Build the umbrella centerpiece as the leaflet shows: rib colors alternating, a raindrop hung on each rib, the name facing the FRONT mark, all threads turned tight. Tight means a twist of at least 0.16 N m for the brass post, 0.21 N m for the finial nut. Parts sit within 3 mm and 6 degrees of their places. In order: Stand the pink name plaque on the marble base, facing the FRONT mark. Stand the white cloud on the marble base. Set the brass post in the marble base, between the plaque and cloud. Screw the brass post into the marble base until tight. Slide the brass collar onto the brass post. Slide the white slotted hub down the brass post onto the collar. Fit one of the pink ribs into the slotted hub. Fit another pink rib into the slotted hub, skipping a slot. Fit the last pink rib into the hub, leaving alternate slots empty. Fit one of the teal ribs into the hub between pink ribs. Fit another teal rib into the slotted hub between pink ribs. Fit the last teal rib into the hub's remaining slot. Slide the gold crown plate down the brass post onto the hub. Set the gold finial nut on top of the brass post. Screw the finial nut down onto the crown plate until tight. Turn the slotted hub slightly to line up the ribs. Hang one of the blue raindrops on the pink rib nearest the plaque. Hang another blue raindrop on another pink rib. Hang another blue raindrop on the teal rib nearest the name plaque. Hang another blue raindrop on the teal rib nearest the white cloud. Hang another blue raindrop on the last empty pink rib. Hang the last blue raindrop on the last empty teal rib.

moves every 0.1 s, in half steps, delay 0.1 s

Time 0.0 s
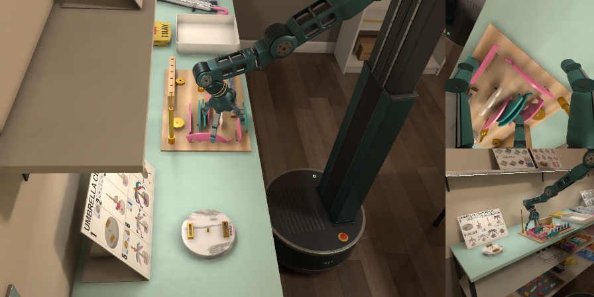C547 R514770537500600500402500478148t500416653i573542653m427542653e556687549

hold
R488508497497500512500t500506500i495497500m505497500
R472518494492500530500t500512500i490494500m510494500
R474518494492502536500i490494500m510494500
R488506497494502524500t500509500i491495500m509495500
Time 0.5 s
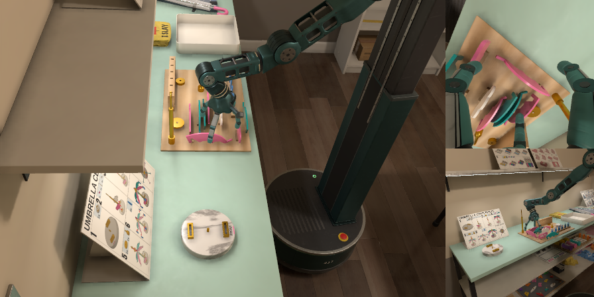C547 R510772536487599497403487479134t500424653i566538653m434538653e561693550

Rt500506500i491495500m509495500
Rt500505500i491495500m509495500
R498502500t500505500i491495500m509495500
Rt500507500i491495500m509495500
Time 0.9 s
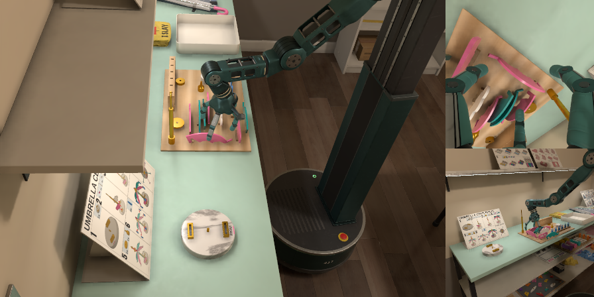C547 R510772536481598495404480480113t500433653i555532653m445532653e566700552

Rt500508500i490495500m510495500
Rt500508500i490494500m510494500
Rt500508500i490494500m510494500
Rt500508500i490494500m510494500
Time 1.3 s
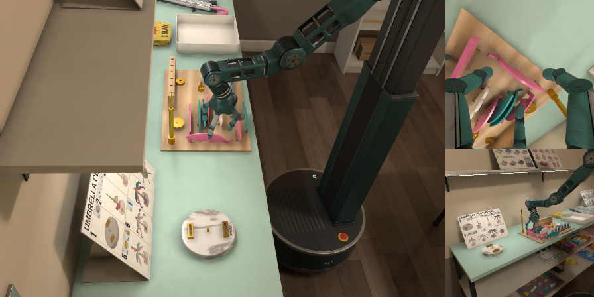C547 R509773536481598495404480480090t500442653i544525653m456525653e566700552

Rt500508500i490494500m510494500
Rt500508500i489494500m511494500
Rt500511500i489494500m511494500
Rt500512500i489493500m511493500
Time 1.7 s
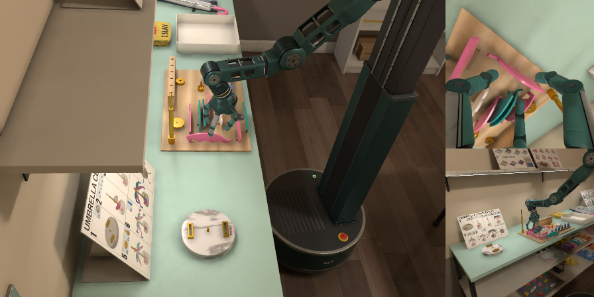C547 R509773536481598495404480480065t500452653i532519653m468519653e566700552

Rt500512500i489493500m511493500
Rt500513499i489494499m511494499
Rt500513499i494497499m506497499
Rt500513500i496497500m504497500
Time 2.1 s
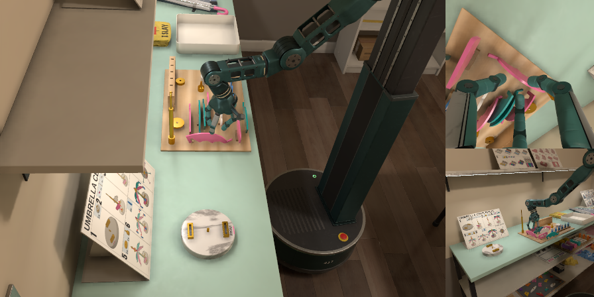C547 R509773536481598495404480480036t500467653i520511653m480511653e566700552

Rt500512500i498499500m502499500
Rt500503498i492496497m508496497
Rt500499500i499499500m501499500
R494496500500502506500t500503500i497498499m503498499
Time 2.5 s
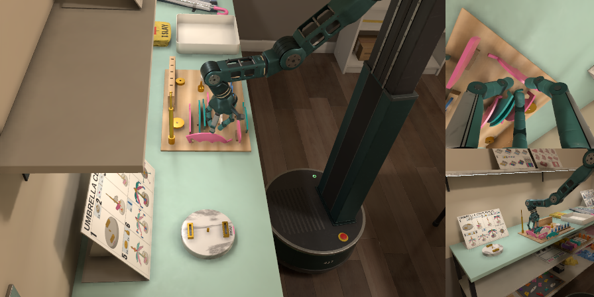C547 R509773536481598495404480480020t500478651i515509651m485509651e566700552

R484490499497504514500t500513496i488493494m512493494
R472482506494518526500t500522490i478487485m522487485
R461472515494536536500t500499501i504502502m496502502
R468470532492556532500
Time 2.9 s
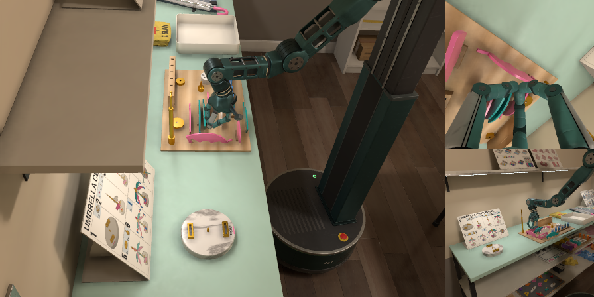C547 R505770537468595495406468489000t500491647i506503647m494503647e569703553

R485472549487574517500
R502478562484584505500
R510482565484588499500
R516484563484588497500
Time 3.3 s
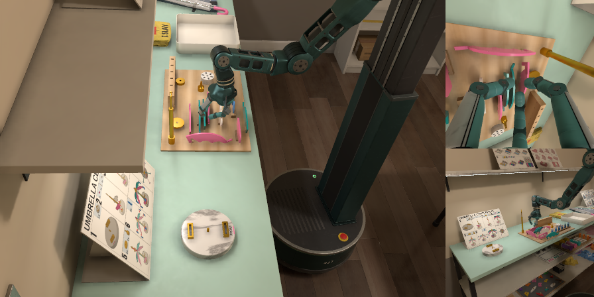C547 R502764547459591508417459539020t500481652i516509653m484509653e576709559

R518482561482588497500
R520482561482586499500
R522484562484588499500
R524484560484588499500
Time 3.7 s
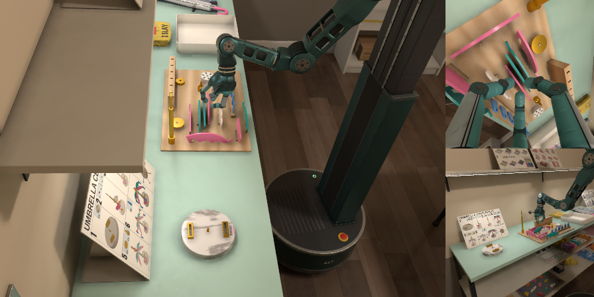C547 R506761560469593519456468584021t500481652i516509653m484509653e580713565

R524482558482588499500
R526482558482588499500
R526482558482588499500
R530484556482586499500
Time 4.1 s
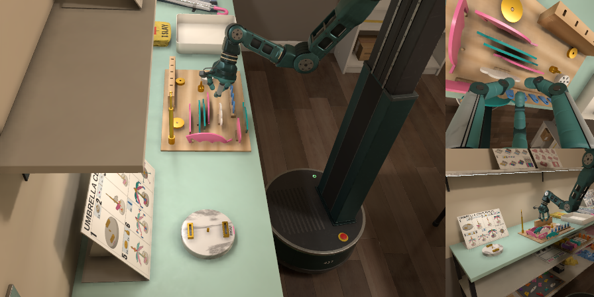C547 R511757572483596522515480597021t500481652i516509653m484509653e586716570

R531482554484586501500
R533482552484588501500
R533482550484588501500
R535482548484588503500
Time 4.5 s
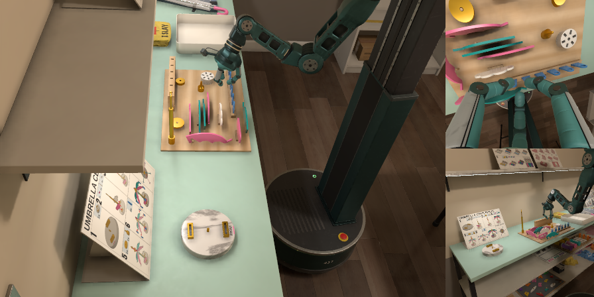C547 R518754583495599516569491572021t500481652i516509653m484509653e592719574

R535484546484588503500
R535484544484584503500
R533486540486576503500
R526488530490560501500
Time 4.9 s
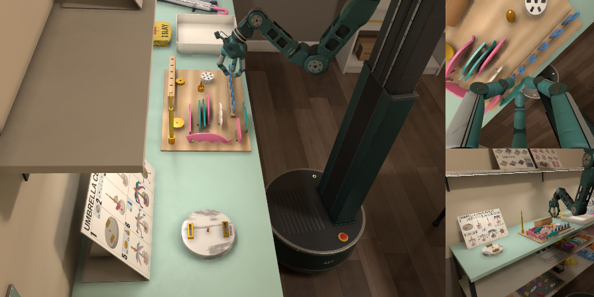C547 R525750592500600505598499521021t500481652i516509653m484509653e599721575

R517492519494542500500
R509496509496522500500
hold
hold
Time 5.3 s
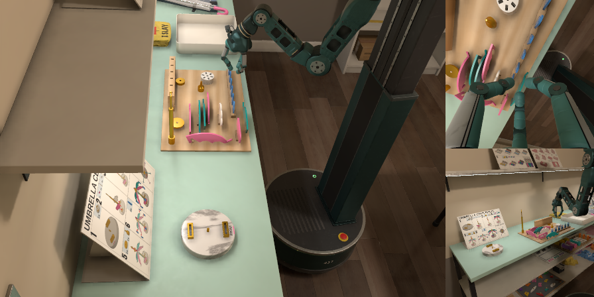C547 R529749596500600500600500494021t500481652i516509653m484509653e602721575

R500500500
B499500503
B496500512
B492500525
B488500538
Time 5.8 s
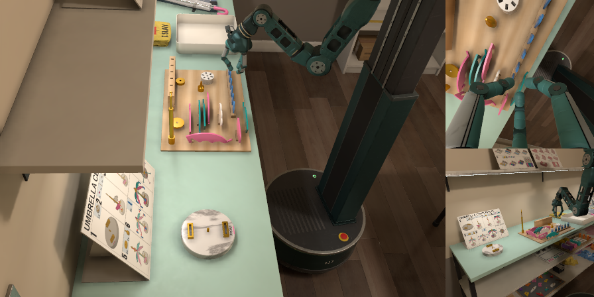C547 R529749595500600500600500496021t500481652i516509653m484509653e602722575

R504498498 B484499550
B481499560
R502498498 B478499568
R500500498 B476498574
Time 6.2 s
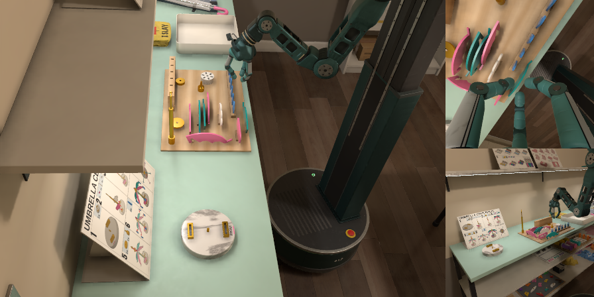C547 R533749581500600500600500509021t500481652i516509653m484509653e608722571

B474498580
B473498582
B473498581
B474498581
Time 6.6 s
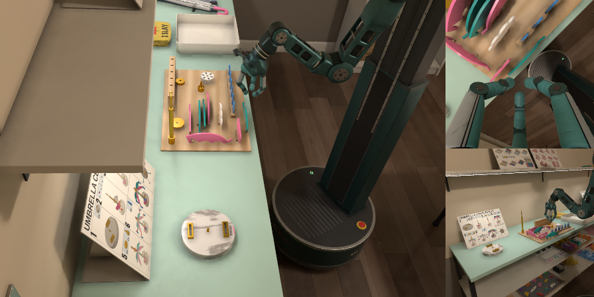C547 R543749559500600500595500531021t500481652i516509653m484509653e619722566

B475498577
B476498572
B479499564
B482499555
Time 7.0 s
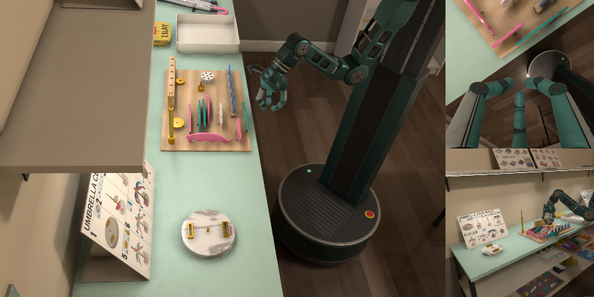C547 R559749540500600500586500551021t500481652i516509653m484509653e630722564

R499500502 B485499545
B489499534
B494500520
R497500500 B499500508
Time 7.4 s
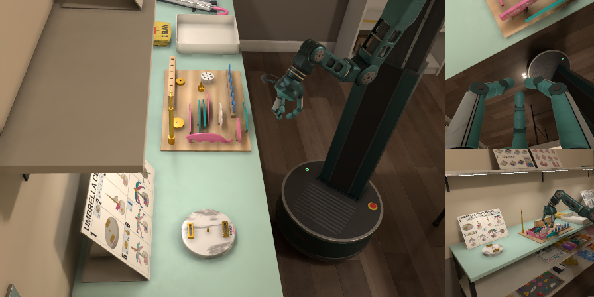C547 R570749531500600500578500562021t500481652i516509653m484509653e638722564

B507500501
B518500500
R497502497 B532500501
B544500501
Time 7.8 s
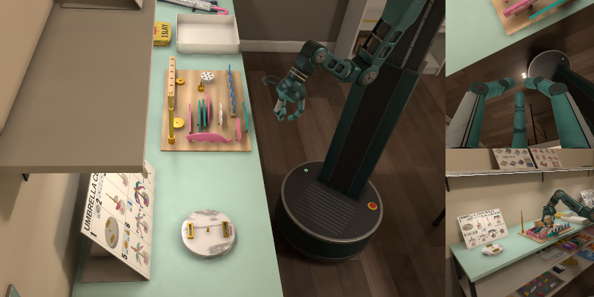C547 R569748529499600500578500563021t500481652i516509653m484509653e636722562

B554500501
B561500501
R497502497 B567500501
B569500501
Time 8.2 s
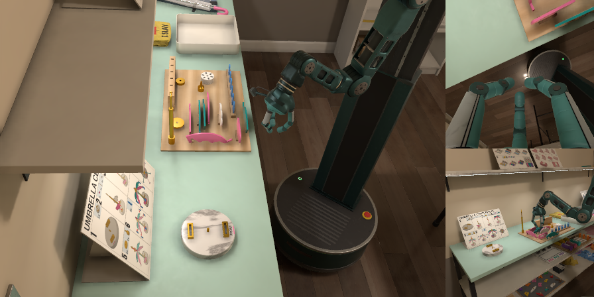C547 R557749511500600500577500563021t500481652i516509653m484509653e625722545

B568500501
B565500501
B559500501
B551500500
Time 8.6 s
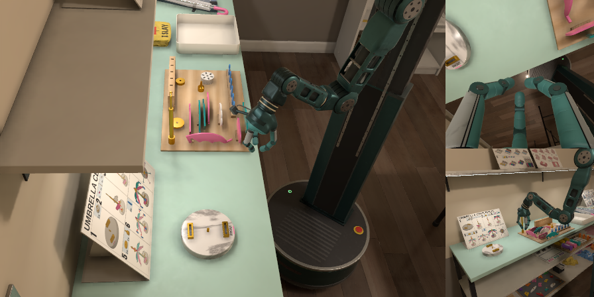C547 R541749488500600500577500563021t500481652i516509653m484509653e609722522

B540500500
B528500500
B515500500
B504500496
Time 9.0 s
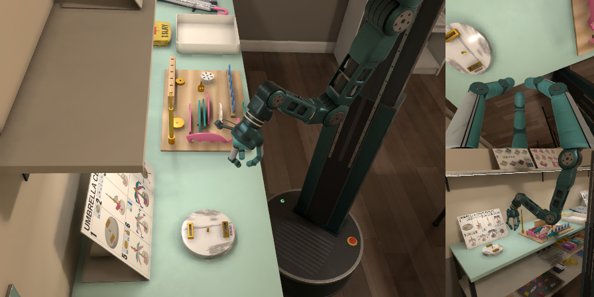C547 R530749473500600501577500563021t500481652i516509653m484509653e598722508

B500500486
B499500472
R500500503 B500500458
R496502499500502500500 B500500445
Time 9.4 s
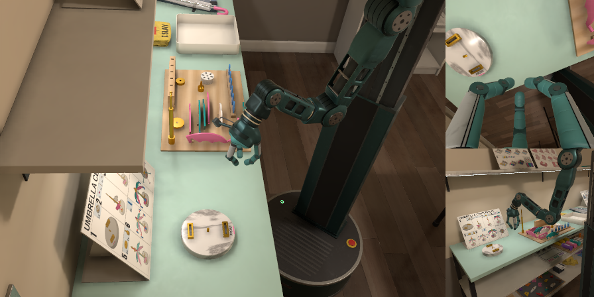C547 R529748477500600500579500561021t500481652i516509653m484509653e597722508

B500500435
R499500502 B500500428
B500500423
B500500420
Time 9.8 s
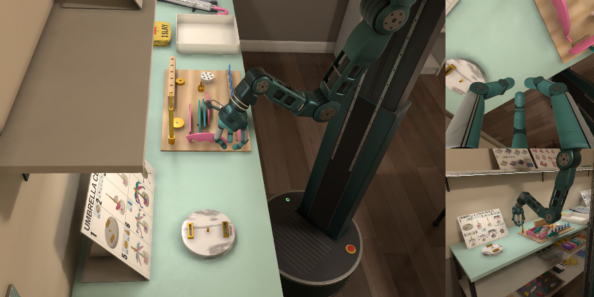C547 R520749495500600500589500545021t500481652i516509653m484509653e593722515

B500500419
B500500422
B500500426
R500500500 B500500434
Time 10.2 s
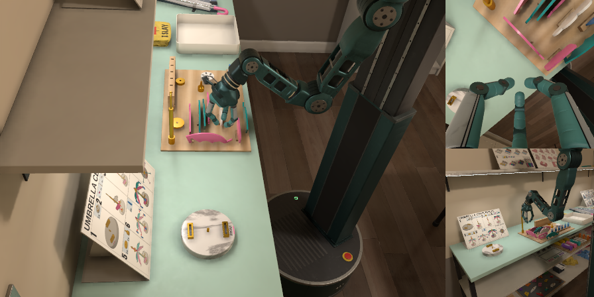C547 R514749522500600500597500524021t500481652i516509653m484509653e590722524

B500500444
B500500456
R500500498 B500500469
B500500483
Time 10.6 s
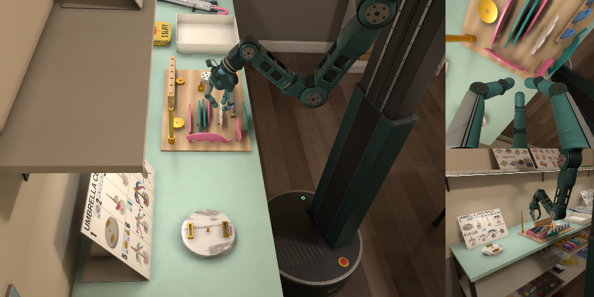C547 R514749542500600500600500508021t500481652i516509653m484509653e589722531

R499500496
hold
hold
hold
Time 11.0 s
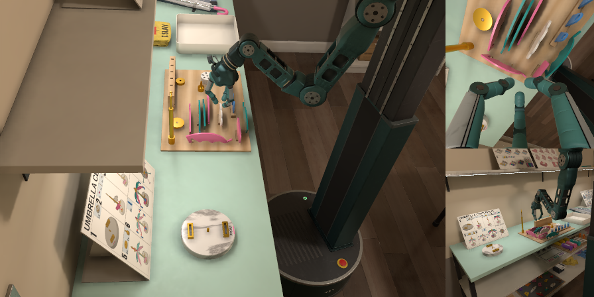C547 R514749545500600500600500505021t500481652i516509653m484509653e589722532

hold
R511508498
R523520496
R546540490
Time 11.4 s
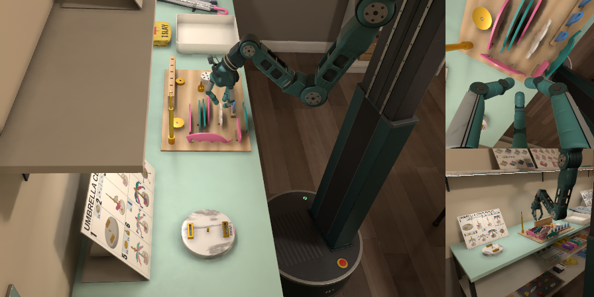C547 R516750544500600500600500505021t500481652i516509653m484509653e590722532

R565554487
R578562485
R577560487
R559548490
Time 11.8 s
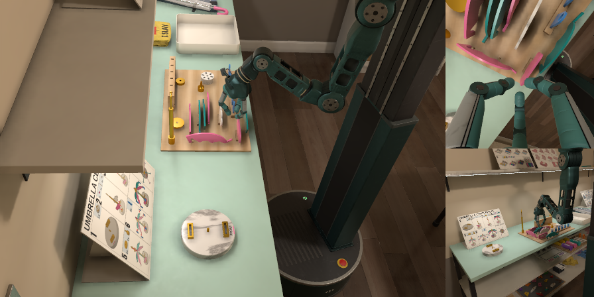C547 R529761542500600500600500505021t500481652i516509653m484509653e605725529

R536530492
R515514497
hold
hold
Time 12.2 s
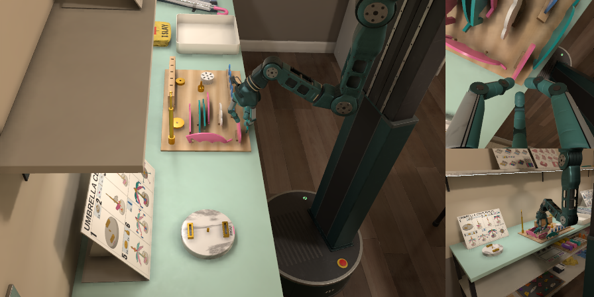C547 R535766541499600500600501505021t500481652i516509653m484509653e615725526

hold
R498522500500498500500
R496544501
R498556502
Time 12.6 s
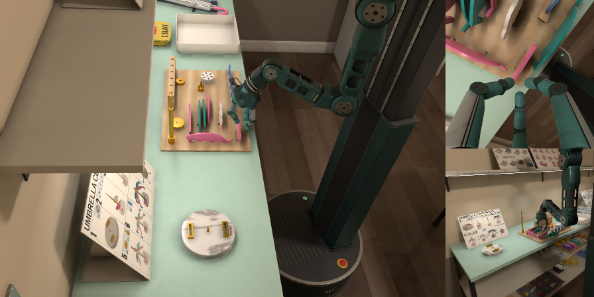C547 R535769541500600500600500506021t500481652i516509653m484509653e615725526

R500552502500500500500
R500544500
R500532500
R500524500
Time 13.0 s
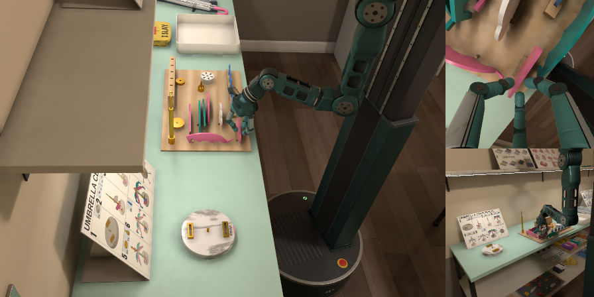C547 R535779541500600500600500506021t500481652i516509653m484509653e616725526

R500520500
R500512500
hold
hold
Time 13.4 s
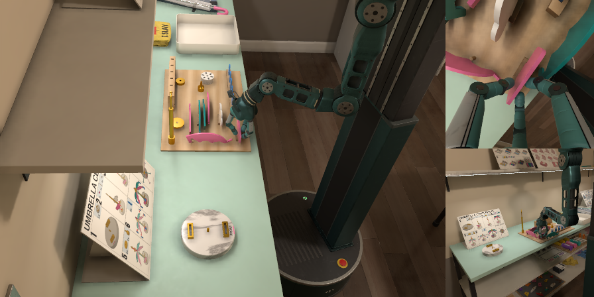C547 R535782541500600500600500506021t500481652i516509653m484509653e617725526

hold
Rt500505500i495497500m505497500
hold
Rt500505500
Rt500505500i495497500m505497500
Rt500505500i495497500m505497500
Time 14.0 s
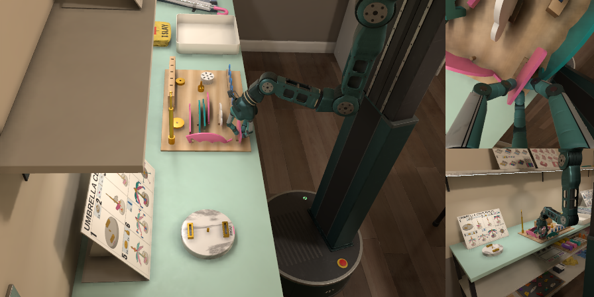C547 R535782541500600500600500506012t500485653i512507653m488507653e617725526

Rt500500499i495497500m501499500
Rt500499499i494496499m500500499
Rt500506497i494497496m506496496
Rt500514494i489494492m514492492
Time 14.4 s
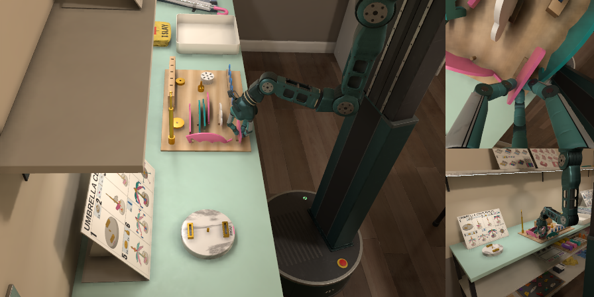C547 R535782541500600500600500506008t500485653i509505654m490506653e617725526

Rt500519491i484491488m519489488
R500492500t500519491i483490488
R500478500i484490489
R500466500t500518491i485490489m516490489
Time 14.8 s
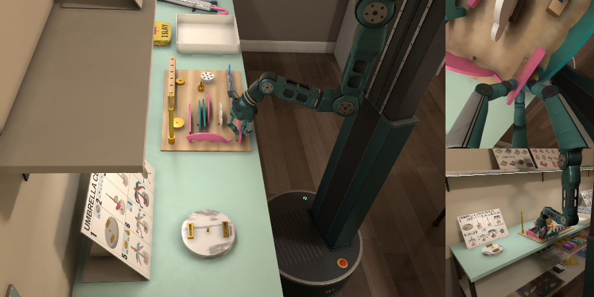C547 R535782541500600500600500506002t500487653i506504652m494504651e617725526

R500462500i485490490m516490490
R500470500i485490490m515490490
Ri485490490m515489490
R500496500i485489489m515489489
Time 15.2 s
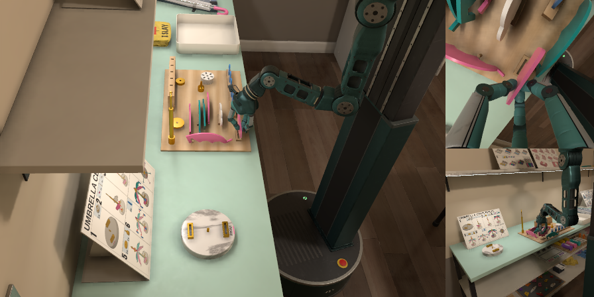C547 R535775541500600500600500506002t500487653i506504652m494504651e616725526

Ri486489489m515489489
Ri486489489m515489489
R498496498502496500500i486489489m515489489
R495488495508488503500i486489489m515488489
R490476488519472507500i487488490m514488489
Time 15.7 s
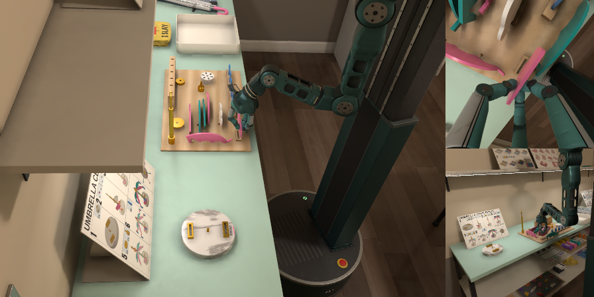C547 R535774541500600501600500507002t500487653i506504652m494504651e616725526

R485466479532454512500i487488490m514488489
R481458470542438514500i487488490m514488489
R480456466548430515500i487488490m514487489
R478458464550426515500i487488490m514487489
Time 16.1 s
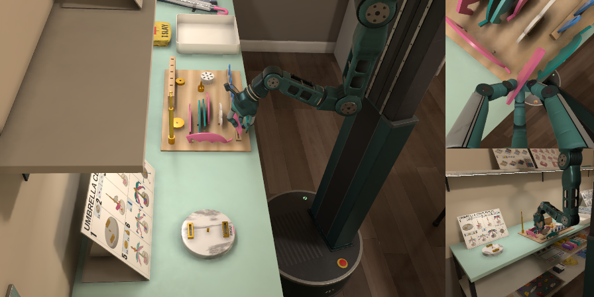C547 R532768538490598519593503536002t500487653i506504652m494504651e619725526

R476460461552426515500i488488490m514487489
R476462461554426514500i488487490m514487489
R477464459556426514500t500519490i488487490m513487489
R477466457556428514500i488487490m513487489
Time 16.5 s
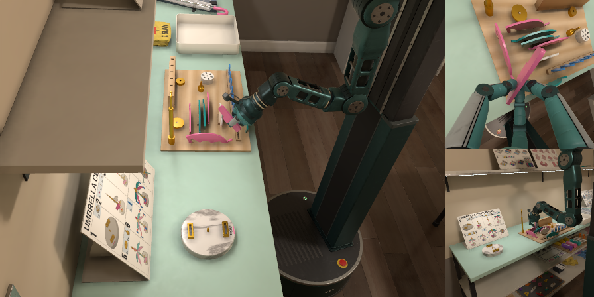C547 R526759531463583542563489577002t500487653i506504652m494504651e622725528

R479468456556428514500i488487490m513486489
R479470456559428512500i489487491m513486490
R480472454561430513500i489487491m513486490
R480474452562432515500i489487491m513486490
